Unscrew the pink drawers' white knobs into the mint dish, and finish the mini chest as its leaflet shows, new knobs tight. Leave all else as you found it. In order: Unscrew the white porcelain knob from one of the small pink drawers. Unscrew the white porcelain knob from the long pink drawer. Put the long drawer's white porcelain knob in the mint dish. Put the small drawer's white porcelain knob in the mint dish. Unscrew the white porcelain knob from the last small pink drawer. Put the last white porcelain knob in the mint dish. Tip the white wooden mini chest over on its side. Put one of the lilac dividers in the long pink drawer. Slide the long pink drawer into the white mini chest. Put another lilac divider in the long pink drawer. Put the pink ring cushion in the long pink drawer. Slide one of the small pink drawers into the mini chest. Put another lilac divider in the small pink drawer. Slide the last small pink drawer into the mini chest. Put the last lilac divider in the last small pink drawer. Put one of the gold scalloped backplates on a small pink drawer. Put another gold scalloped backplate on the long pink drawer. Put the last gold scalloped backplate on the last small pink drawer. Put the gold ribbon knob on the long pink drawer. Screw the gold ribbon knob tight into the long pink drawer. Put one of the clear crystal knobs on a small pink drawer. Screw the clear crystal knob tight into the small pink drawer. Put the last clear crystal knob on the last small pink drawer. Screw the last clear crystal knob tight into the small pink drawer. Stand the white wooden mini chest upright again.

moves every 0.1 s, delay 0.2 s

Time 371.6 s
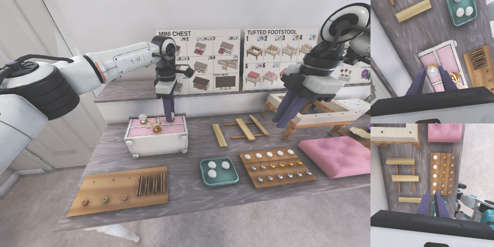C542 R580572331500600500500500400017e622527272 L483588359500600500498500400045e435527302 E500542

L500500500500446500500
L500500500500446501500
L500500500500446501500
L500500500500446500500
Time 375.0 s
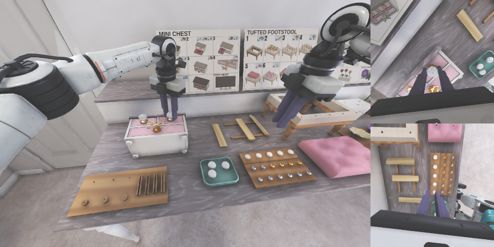C542 R580572331500600500500500400017e622527272 L483588359500600500580500440035e435527302 E500542

L500500500500554500500
L500500500499554500500
L500500500499554500500
L500500500500555500500
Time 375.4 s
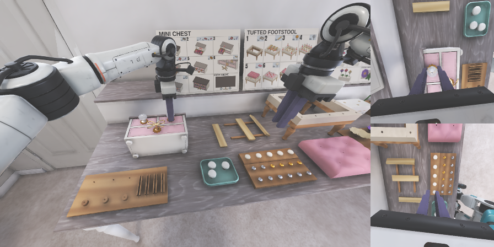C542 R580572331500600500500500400017e622527272 L483588359500600500510500400035e435527302 E500542

L500500500500555500500
L500500500500554500500
L500500500500554500500
L500500500500554500500
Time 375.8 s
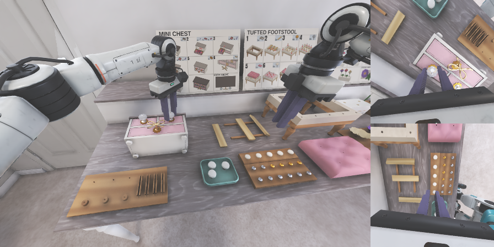C542 R580572331500600500500500400017e622527272 L483588359500600500432500427035e435528302 E500542

L500500500499554500500
L500500500499554500500
L500500500500552500500
L500500500500535500500
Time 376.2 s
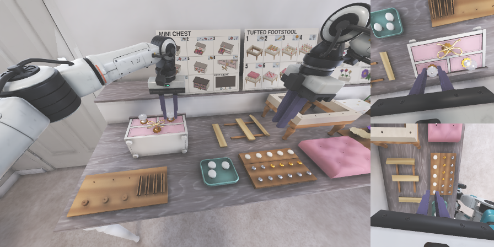C542 R580572331500600500500500400017e622527272 L483588359500600500400500501035e435529302 E500542

L500500500500514500500
hold
hold
L500500500500500500510
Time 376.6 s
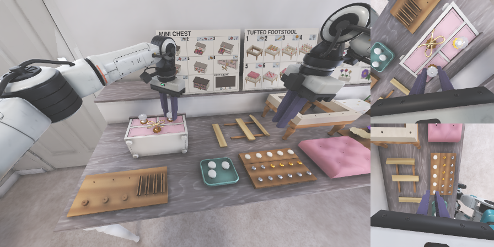C542 R580572331500600500500500400017e622527272 L483588359500600500414500551035e435529302 E500542

hold
hold
hold
L500500500500491500500
L500500500500470500500
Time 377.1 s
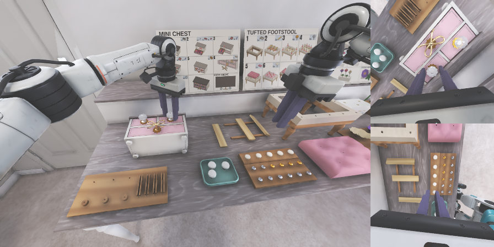C542 R580572331500600500500500400017e622527272 L483588359500600500414500552045e435529302 E500542

L500500500500452500500
L500500500500446500500
L500500500500446500500e499495499
L500500500500446500500
